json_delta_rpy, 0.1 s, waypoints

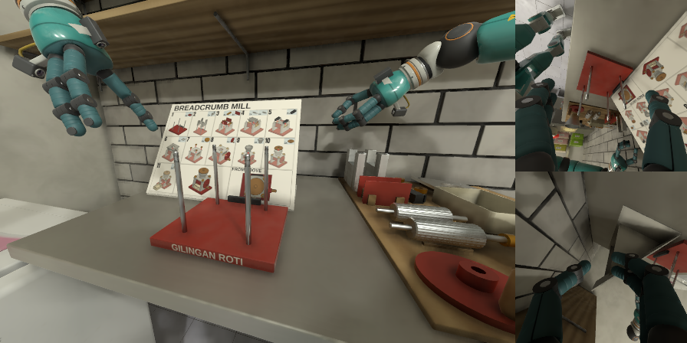R 578 -406 214, 68 51 -53, -73 43 -52, 29, tips 0 -24 146, 12 22 147, -12 22 147. L 531 68 196, -13 -41 -90, 96 -28 -1, 126, tips 0 75 146, 12 -74 147, -12 -74 147. Base. Head -20 14. Camera 196 -32 186, 91 -33 -24, -34 -94 0

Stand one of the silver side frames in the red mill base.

{"right": {"position": {"x": 3.5, "y": -22.6, "z": -27.0}, "rotation": {"roll": -31.4, "pitch": 4.9, "yaw": 12.4}, "grip": 0.22, "thumb": {"thumb_x": 0.0, "thumb_y": 0.1, "thumb_z": 0.2}, "index": {"index_x": 0.0, "index_y": -0.3, "index_z": 0.3}, "middle": {"middle_x": 0.0, "middle_y": 0.5, "middle_z": 0.5}}, "left": {"position": {"x": -0.9, "y": -0.8, "z": -0.6}, "rotation": {"roll": 0.1, "pitch": -0.6, "yaw": -0.1}, "index": {"index_x": 0.0, "index_y": -0.6, "index_z": -0.2}, "middle": {"middle_x": 0.0, "middle_y": 0.9, "middle_z": 0.2}}, "base": {"forward": 0.2, "left": -0.1, "turn_left": 0.0}, "head": {"pan": 0.0, "tilt": -0.4}}
